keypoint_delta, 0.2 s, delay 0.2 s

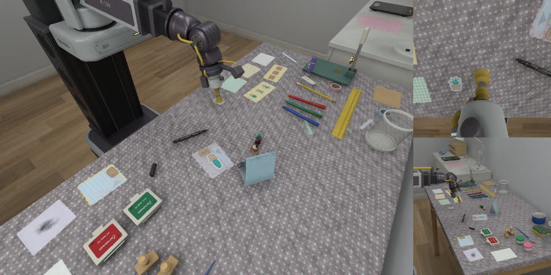R 40 419 516, 23 96 -18, -46 -5 -89, 40. Camera 490, 0 76 65, 100 0 0

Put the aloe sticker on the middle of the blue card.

R508516569489503517503505511
